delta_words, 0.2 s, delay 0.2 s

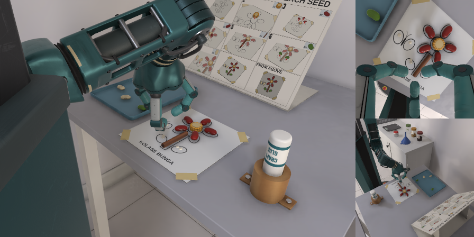R -16 309 509, 10 98 19, 78 4 -63, 27, tips 0 -22 137, 19 11 137, -19 11 137. Base. Camera 366, 2 52 85, 100 -3 0

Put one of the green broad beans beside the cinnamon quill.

R left 21 up 2 away 36 tipaway 10 ccw 12 tipright 9 open 1t500499500i500500500m500500500 B500500500
